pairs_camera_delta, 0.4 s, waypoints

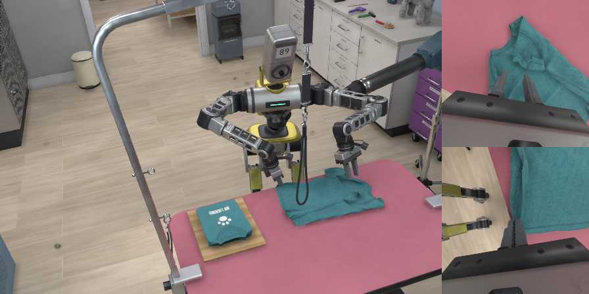R 266 163 1960, 38 72 58, 21 54 -82, 3. L 561 119 1867, 29 92 27, -79 39 -47, 33. Base. Camera 2189, -8 -82 -57

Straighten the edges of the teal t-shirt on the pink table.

R: position x=+0 y=+0 z=+0 rotation rx=+0.1 ry=+0.0 rz=+0.0 grip=+2 | L: position x=+15 y=+24 z=-38 rotation rx=-0.6 ry=+9.2 rz=+4.4
